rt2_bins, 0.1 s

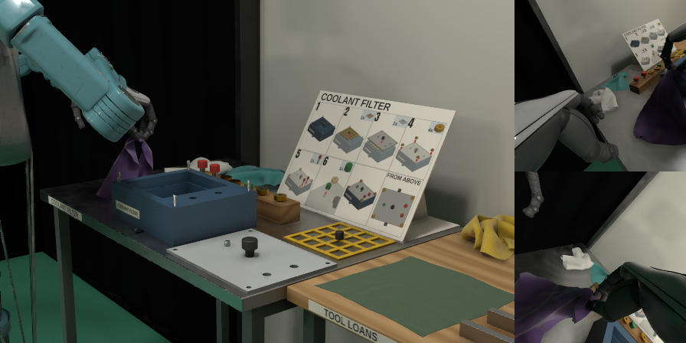R 417 -89 165, 14 2 -99, 98 13 15, 0, tips 16 42 122, 20 56 124, 4 56 124. L 417 166 162, -3 -38 -93, -97 22 -6, 52, tips 15 -14 125, 21 -80 125, 4 -81 125. Base. Camera -447 -1663 511, 60 76 -24, 79 -62 0

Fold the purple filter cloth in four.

0 130 133 140 129 123 131 254 128 128 128 128 128 128 128 128 128 128 129 128 119 129 126 117 128 128 128 128 128 128 128 128 128 128 128 128
